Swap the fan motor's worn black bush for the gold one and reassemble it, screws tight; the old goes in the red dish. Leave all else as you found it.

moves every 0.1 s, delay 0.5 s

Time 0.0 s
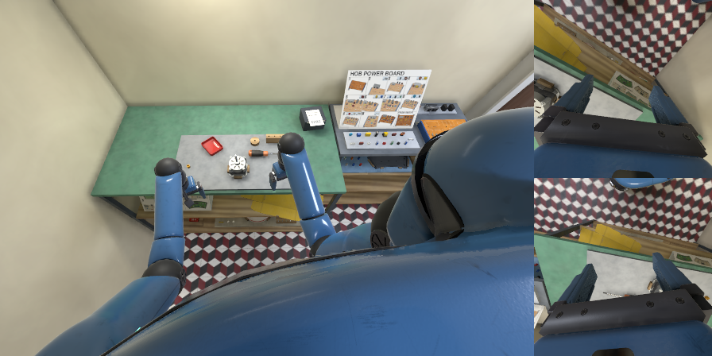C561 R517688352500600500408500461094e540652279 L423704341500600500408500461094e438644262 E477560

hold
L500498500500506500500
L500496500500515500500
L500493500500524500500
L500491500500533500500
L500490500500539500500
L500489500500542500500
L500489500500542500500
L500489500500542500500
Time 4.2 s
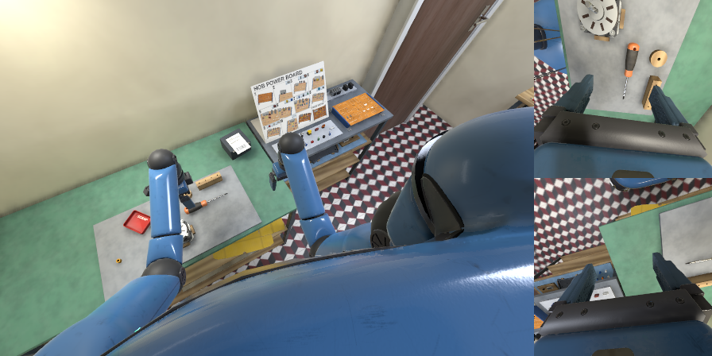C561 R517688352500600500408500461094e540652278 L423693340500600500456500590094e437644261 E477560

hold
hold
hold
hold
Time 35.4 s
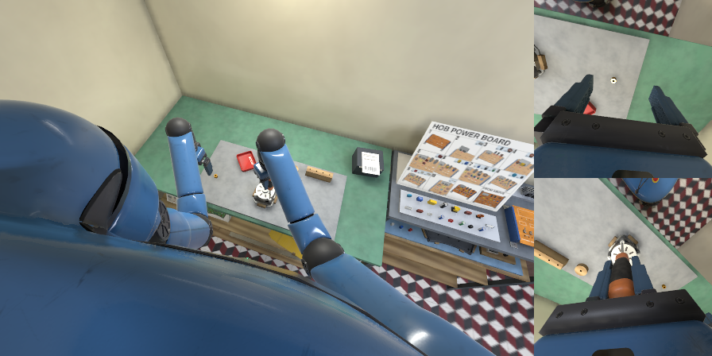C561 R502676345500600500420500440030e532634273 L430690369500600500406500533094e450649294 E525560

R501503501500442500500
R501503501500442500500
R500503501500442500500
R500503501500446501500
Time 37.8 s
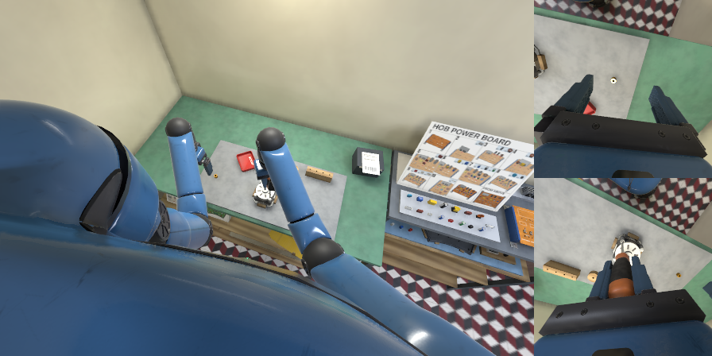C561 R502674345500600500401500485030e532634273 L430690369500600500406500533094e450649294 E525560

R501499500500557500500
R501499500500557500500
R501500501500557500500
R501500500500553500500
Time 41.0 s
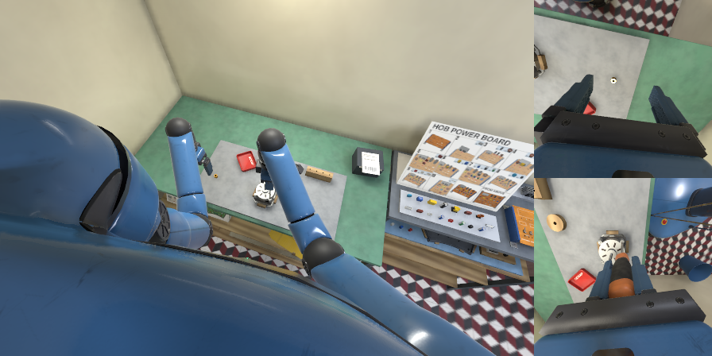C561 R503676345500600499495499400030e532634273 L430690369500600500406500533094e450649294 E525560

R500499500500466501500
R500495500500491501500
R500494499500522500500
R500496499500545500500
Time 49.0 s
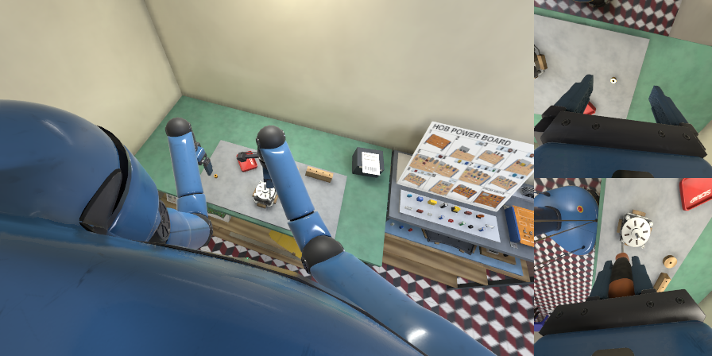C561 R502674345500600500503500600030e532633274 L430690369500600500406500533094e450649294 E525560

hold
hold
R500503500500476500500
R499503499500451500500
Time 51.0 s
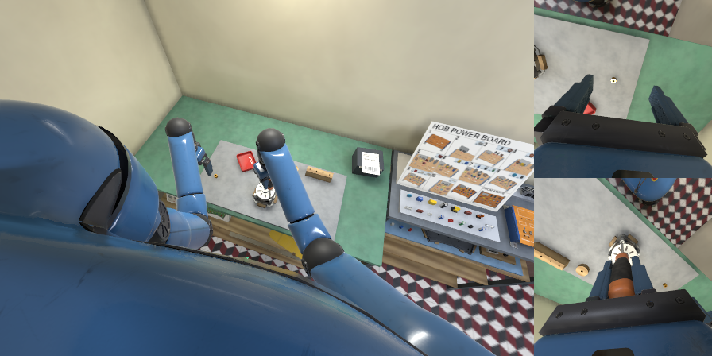C561 R502675345500600500418500442030e532634273 L430690369500600500406500533094e450649294 E525560

R501503501500443500500
R501503501500442500500
R501503501500443500500
R501503501500446500500
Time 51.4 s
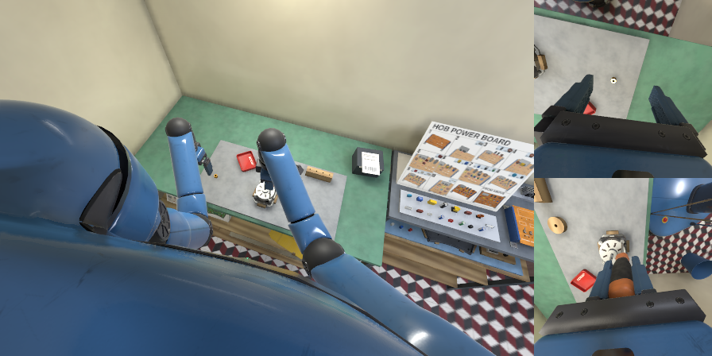C561 R503675345500600500491500400030e532634273 L430690369500600500406500533094e450649294 E525560

R500499501500464500500
R500494500500485500500
R500491500500495500500
R500492500
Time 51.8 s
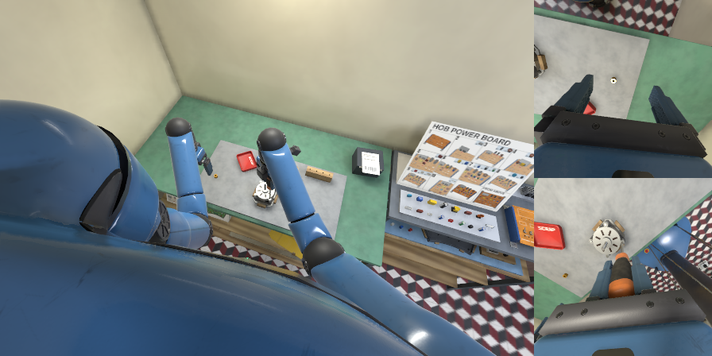C561 R503675345500600500570500428030e532634273 L430690369500600500406500533094e450649294 E525560

hold
hold
hold
hold
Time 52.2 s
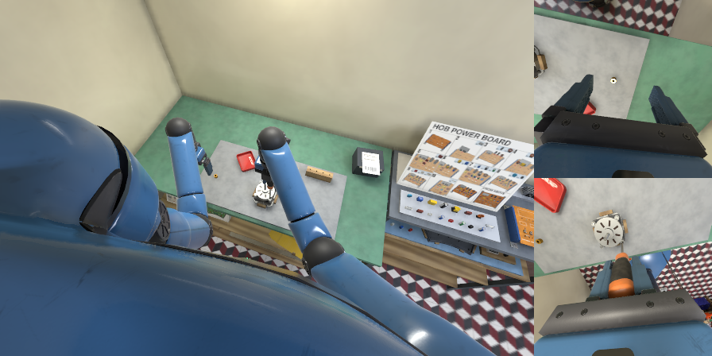C561 R503674345500600500593500464030e532634273 L430690369500600500406500533094e450649294 E525560

R501499500500525500500
R501499500500550500500
R501499502500557500500
R501499504500557500500
R501499505501557500500
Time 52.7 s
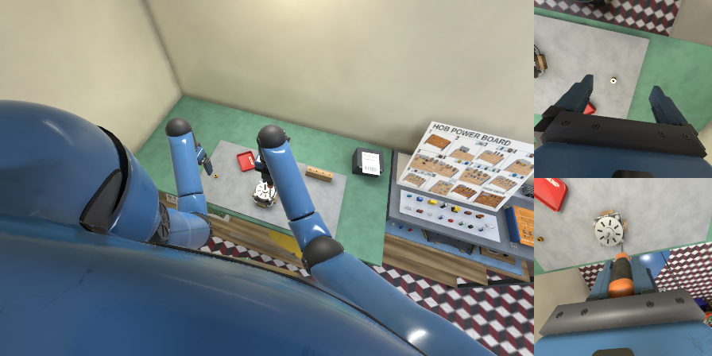C561 R503673345500600500594500465030e532634274 L430690369500600500406500533094e450649294 E525560

R502500506501556500500
R502500507500556500500
R502499508500556500500
R502499509500556500500
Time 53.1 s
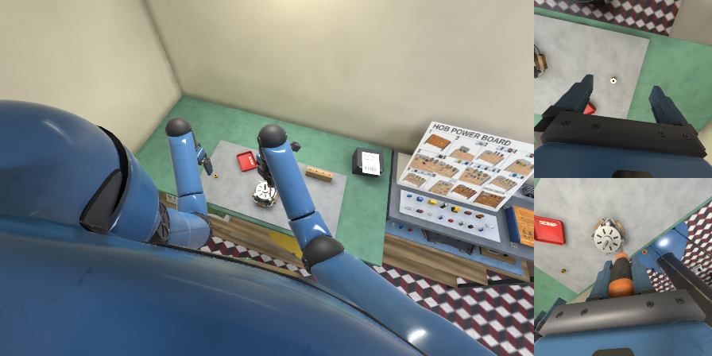C561 R503672346500600500558500419030e532633274 L430690369500600500406500533094e450649294 E525560

R502500510500556500500
R502500510500555500500
R503499511501555500500
R503499510501556500500
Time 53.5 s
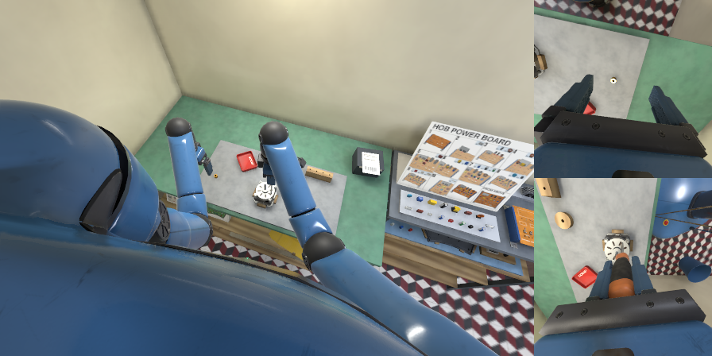C561 R504672348500600500476500403030e532632276 L430690369500600500406500533094e450649294 E525560

R503499510500556500500
R502499509500555500500
R502499509501556500500
R502499508501556500500
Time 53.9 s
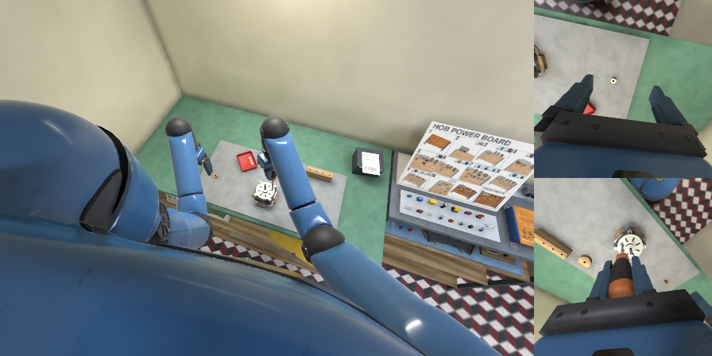C561 R505672353500600500411500455030e532629280 L430690369500600500406500533094e450649294 E525560

R503500506500556500500
R502499504500555500500
R501499503501555500500
R501503501501556500500
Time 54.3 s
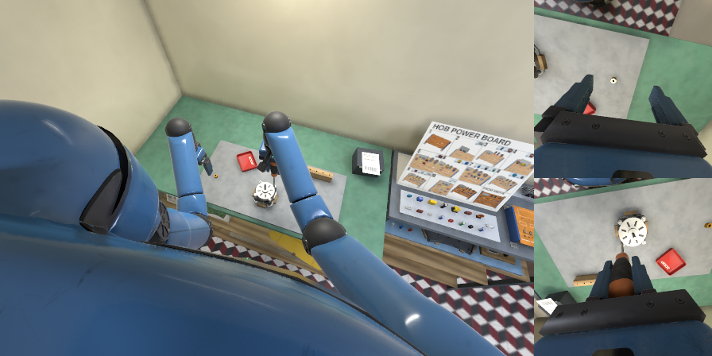C561 R506672357500600500407500538030e532626283 L430690369500600500406500533094e450649294 E525560

R502507500500552500500
R501510500500532500500
R500510500
R500506499
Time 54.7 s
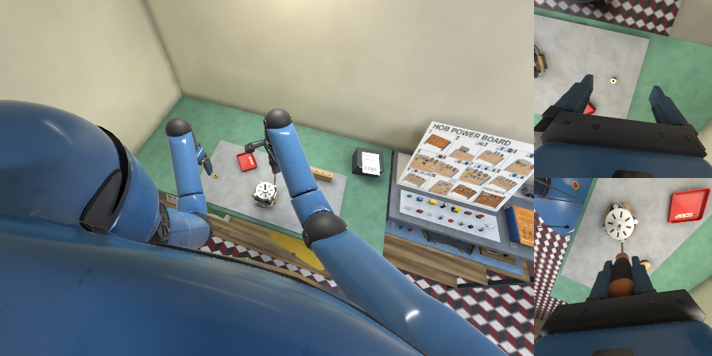C561 R507672360500600500468500595030e532624285 L430690369500600500406500533094e450649294 E525560

R500504499500500500500
hold
hold
R500503500500476500500
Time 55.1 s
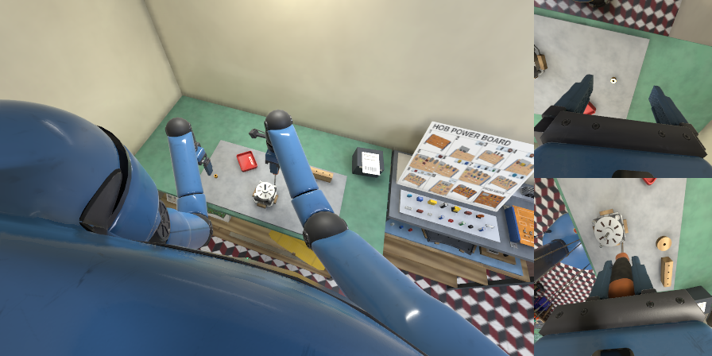C561 R508675361500600500536500593030e533624285 L430690369500600500406500533094e450649294 E525560

R499503500499451500500
R499503499500443500500
R500503498500443500500
R500503499500443500500
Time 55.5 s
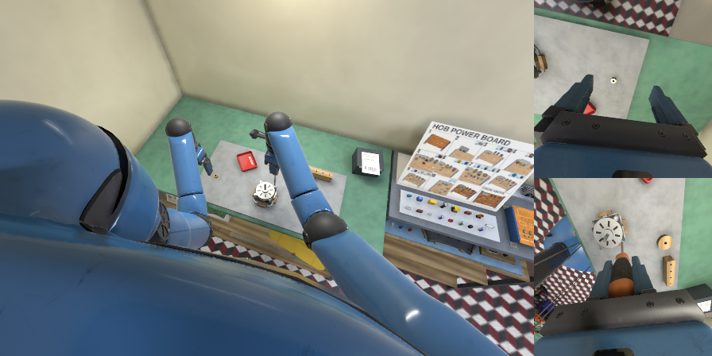C560 R508676361500600500538499592030e532624286 L430690370500600500406500533094e450649294 E525560

R500503499500442500500
R500503499500442500500
R501503499500442500500
R501503499500443500500
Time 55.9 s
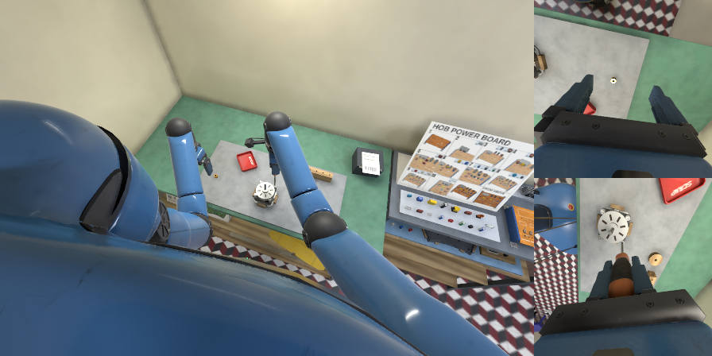C561 R507676361500600500482500598030e532624285 L430690369500600500406500533094e450649294 E525560

R501503499500443500500
R501503499500442500500
R501503500500442500500
R501503500500443500500
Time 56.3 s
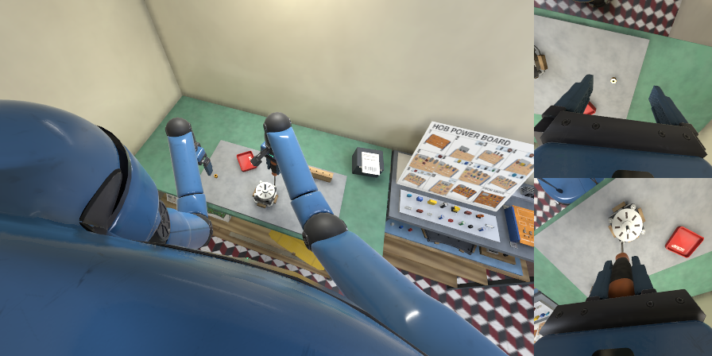C560 R507676360500600500413500550030e532624285 L430690369500600500406500533094e450649294 E525560

R501503500500443500500
R502503500500442500500
R502503500500443501500
R501503501500443501500
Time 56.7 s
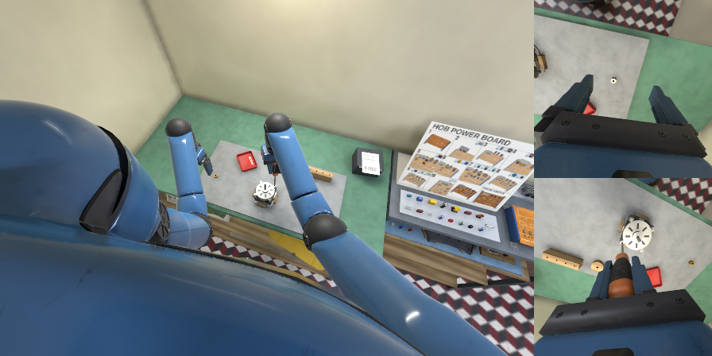C561 R507676360500600500406500466030e533625285 L430690369500600500406500533094e450649294 E525560

R501503501500442500500
R500503501500442500500
R500503501500443500500
R500503501500443501500
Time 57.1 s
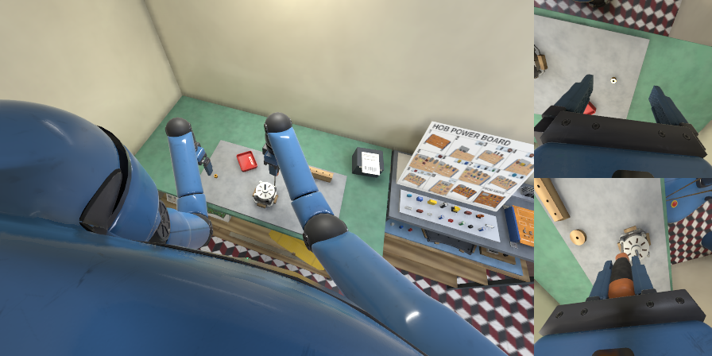C561 R508676360500600500465500406030e533625285 L430690369500600500406500533094e450649294 E525560

R500502501500446501500
R500498500500467501500
R500494500500492500500
R500494499500522500500
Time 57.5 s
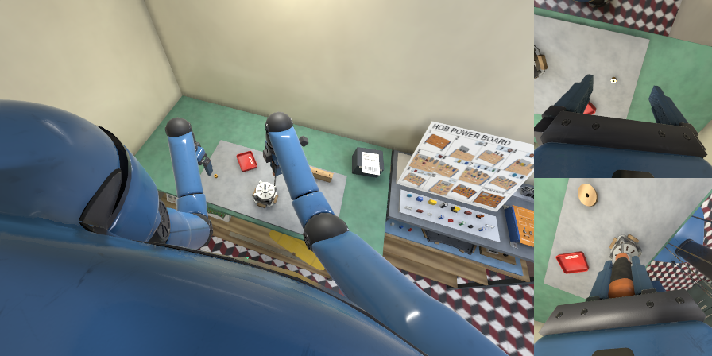C561 R508676360500600500549500413030e533625285 L430690369500600500406500533094e450649294 E525560

R500496499500545500500
R500499498500555500500
R499499498500557500500
R499499499500556500500
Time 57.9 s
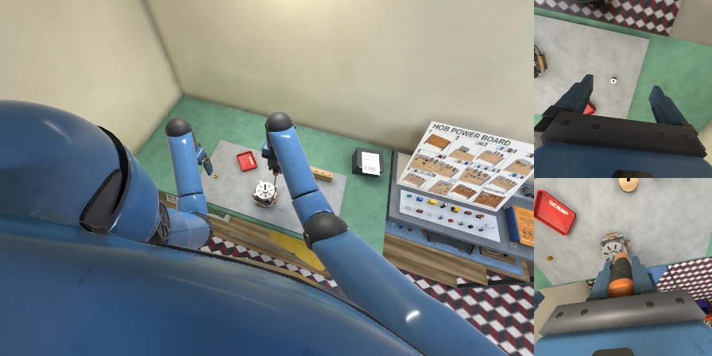C561 R508676360500600500594500465030e533625285 L430690369500600500406500533094e450649294 E525560

R499499499500557500500
R499500499500557500500
R499500499500557500500
R499500499500557500500
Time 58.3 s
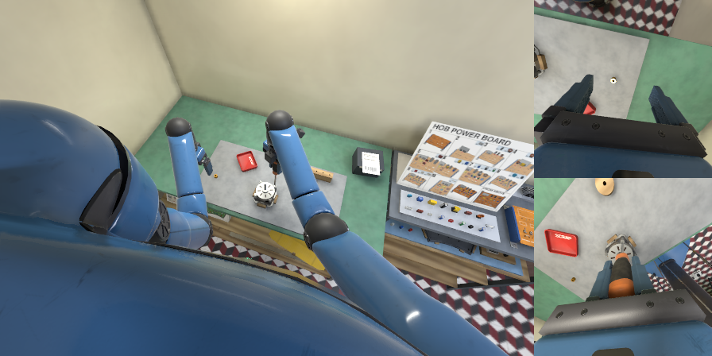C561 R508674360500600500561500421030e533625285 L430690369500600500406500533094e450649294 E525560

R499500500500556500500
R499499500500556500500
R499499500500557500500
R499499501500557500500
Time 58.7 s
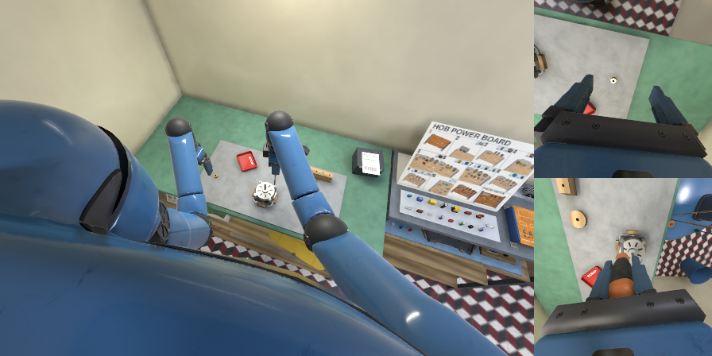C561 R508674360500600500479500402030e533625284 L430690369500600500406500533094e450649294 E525560

R499500501500557500500
R499499501500557500500
R500499501500557500500
R500499501500557499500
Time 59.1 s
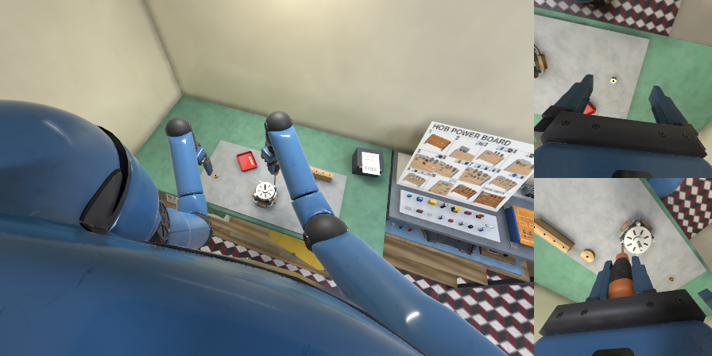C561 R507674360500600500412500453030e533625284 L430690369500600500406500533094e450649294 E525560

R501500501500557499500
R501499501501557500500
R501499501501557500500
R501500500500556500500
